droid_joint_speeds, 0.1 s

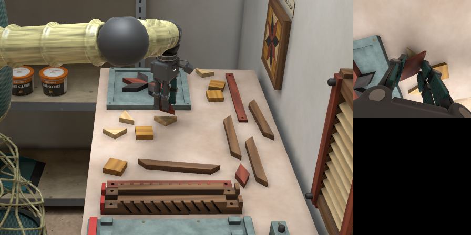R joints 108 34 63 112 99 70 -71, 671 -63 81, -1 0 -100, -58 -81 0, 38. Torso joints 584. Base. Camera 407 -1704 1005, 16 85 -51, 99 -16 4

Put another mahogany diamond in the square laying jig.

[0.01, -0.23, 0.00, -0.01, 0.03, -0.06, 0.89, 0.70, 0.000, 0.000, 0.000, 0.00]
